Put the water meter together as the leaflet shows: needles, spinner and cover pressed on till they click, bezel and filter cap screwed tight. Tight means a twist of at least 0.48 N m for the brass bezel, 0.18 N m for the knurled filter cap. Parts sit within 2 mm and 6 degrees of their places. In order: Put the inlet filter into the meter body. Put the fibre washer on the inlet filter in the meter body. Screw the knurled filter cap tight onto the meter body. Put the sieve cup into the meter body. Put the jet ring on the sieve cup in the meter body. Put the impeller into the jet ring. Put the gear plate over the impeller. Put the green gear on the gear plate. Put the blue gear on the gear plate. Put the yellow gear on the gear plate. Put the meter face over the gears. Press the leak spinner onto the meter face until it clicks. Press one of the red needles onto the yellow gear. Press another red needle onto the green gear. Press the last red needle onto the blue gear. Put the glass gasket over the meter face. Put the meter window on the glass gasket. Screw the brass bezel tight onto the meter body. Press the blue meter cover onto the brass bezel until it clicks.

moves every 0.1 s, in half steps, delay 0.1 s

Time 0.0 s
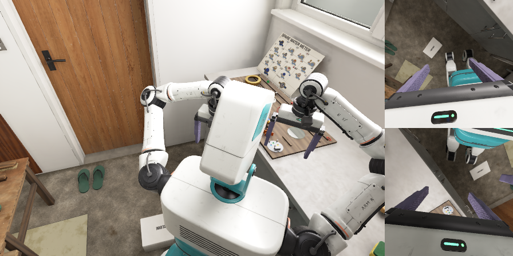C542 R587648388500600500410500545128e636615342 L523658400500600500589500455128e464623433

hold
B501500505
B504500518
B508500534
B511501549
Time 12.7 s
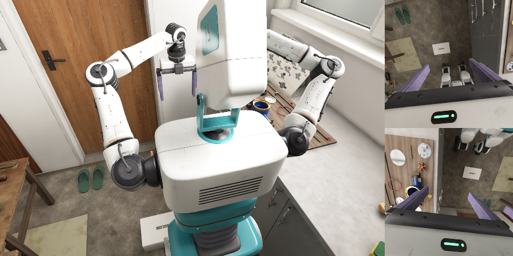C542 R556635463500600500403500475128e619590429 L486635453500600500597500525128e431587406

B500500506
B500500512
B500500519
B500500525
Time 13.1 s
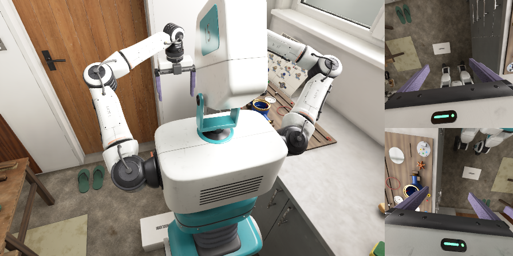C542 R553635464500600500404500473128e618590431 L484635452500600500596500527128e430587404

B500500532
B500500538
L497500499 B500500543
R497500499 B500500548
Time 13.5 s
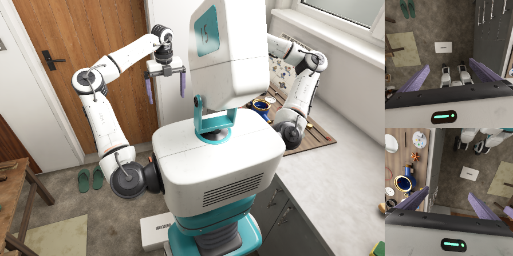C542 R541635466500600500407500463128e609590440 L473635448500600500593500537128e425587395

B500500554
B500500559
B500500563
B500500567
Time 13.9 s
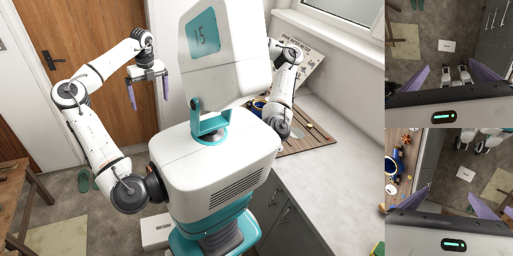C542 R520635468500600500415500448128e593590453 L456635438500600500585500552128e418587379

B500500571
R498498501 L499500498 B500500574
B500500577
B500500580
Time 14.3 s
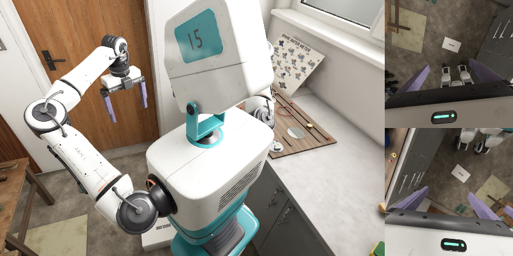C542 R493635465500600500428500430128e568590466 L438635421500600500572500569128e413587356

B500500582
B500500583
B500500583
B500500584
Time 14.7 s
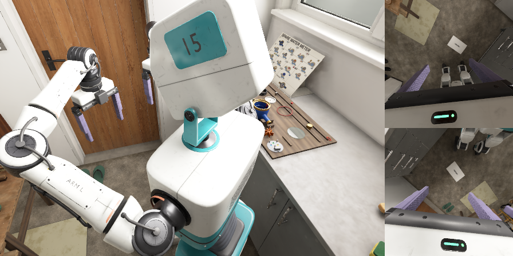C542 R464635454500600500448500415128e537590473 L422635398500600500552500585128e414587329

B500500584
B500500584
B500500583
B500500581
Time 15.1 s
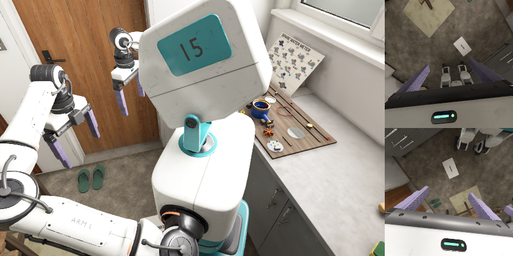C542 R439635436500600500471500404128e504590473 L411635371500600500529500596128e422587302

B500500579
B500500576
B500500573
B500500570
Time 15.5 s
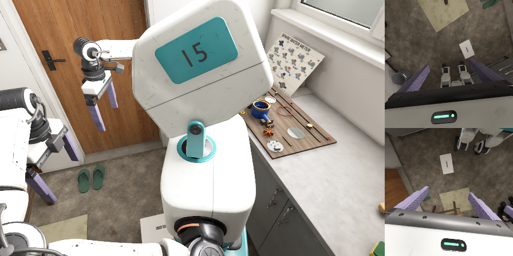C542 R420635413500600500495500400128e474590465 L409635344500600500506500600128e435587279

B500500566
B500500562
B500500557
B500500552
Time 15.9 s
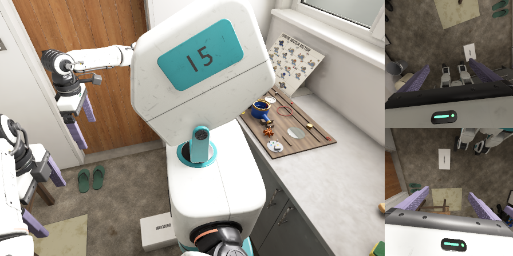C542 R408635392500600500515500401128e451590453 L411635322500600500486500599128e450587263

R501500502 B500500547
B500500541
L499500503 B500500535
B500500530
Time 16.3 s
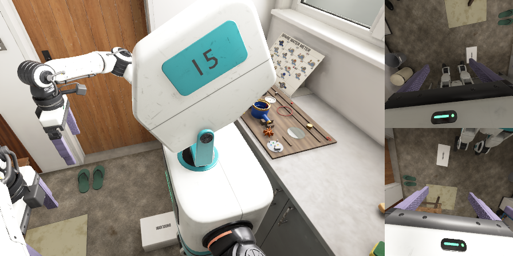C542 R403635376500600500528500404128e436590442 L416635307500600500472500596128e463587254

B500500524
R501500502 B500500517
B500500510
hold
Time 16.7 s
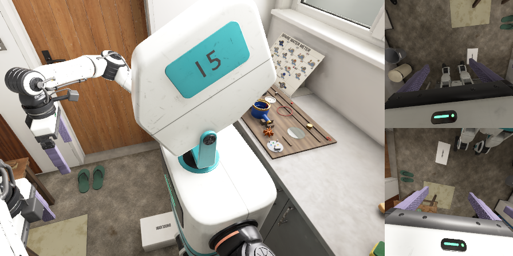C542 R402635368500600500534500406128e429590435 L418635300500600500466500594128e470587250

hold
hold
hold
hold
B503500500
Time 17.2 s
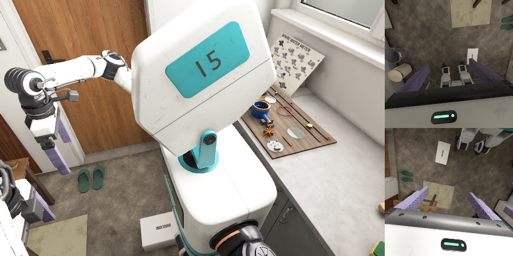C542 R402635368500600500534500406128e429590435 L418635300500600500466500594128e471587250

B510500500
B521500500
B533500500
B543500500
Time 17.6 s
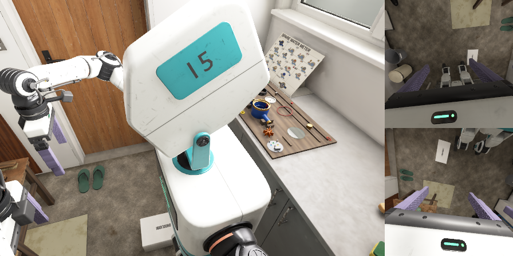C542 R396635366500600500534500406128e424590433 L413635298500600500466500594128e467587248

B551500500
B558500500
B562500501
B565500501
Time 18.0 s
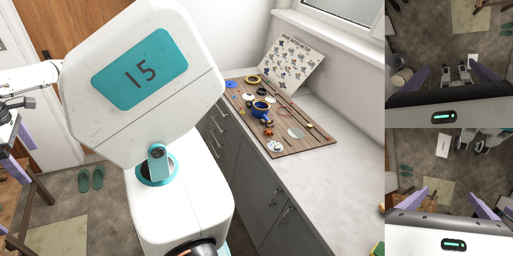C542 R374635358500600500534500406128e404590426 L391635290500600500466500594128e446587241

B565500500
B564500500
B560500500
B555500500
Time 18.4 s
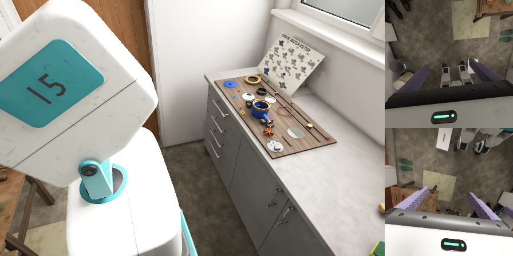C542 R347635348500600500535500406128e377590416 L364635280500600500466500594128e420587231

B548500500
B539500500
B529500500
B518500500
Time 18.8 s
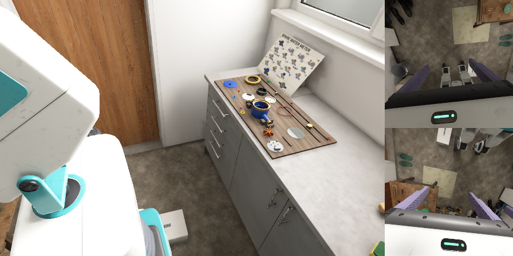C542 R328635341500600500534500406128e357590409 L345635273500600500466500594128e400587224

hold
B502500497
B504500492
B508500485
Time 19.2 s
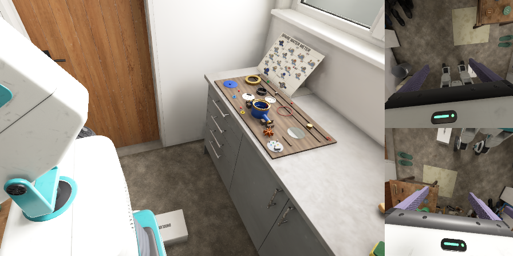C542 R326635341500600500534500406128e353590407 L343635273500600500466500594128e395587222

B512500479
B516500473
R501500502 B519499467
L498500501 B522499461
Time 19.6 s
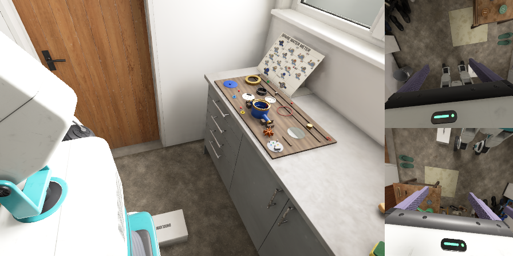C542 R322635348500600500527500404128e354590411 L334635278500600500473500596128e385587224

B525499456
B527499451
B530499446
R501500502 L501500502 B533498441
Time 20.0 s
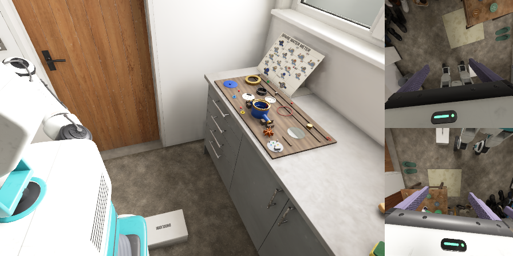C542 R317635362500600500514500401128e357590420 L319635291500600500487500599128e362587230

B535498437
B537498433
L499500503 B539497429
B541497426
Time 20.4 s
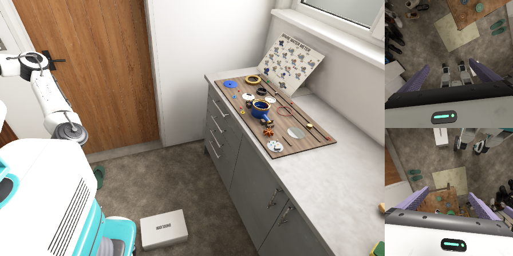C542 R313635382500600500494500400128e363590431 L301635313500600500506500600128e333587244

B542497423
B543497421
R501500502 B545497419
B546496417
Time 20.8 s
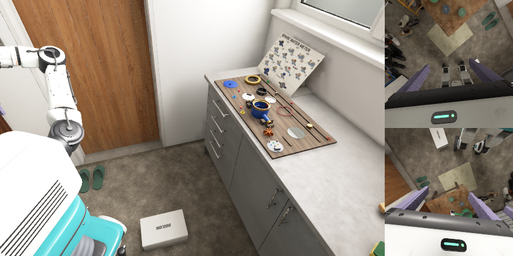C542 R314635407500600500471500404128e374590443 L285635343500600500530500595128e301587268

B546496416
B546496416
B547497416
B547497415
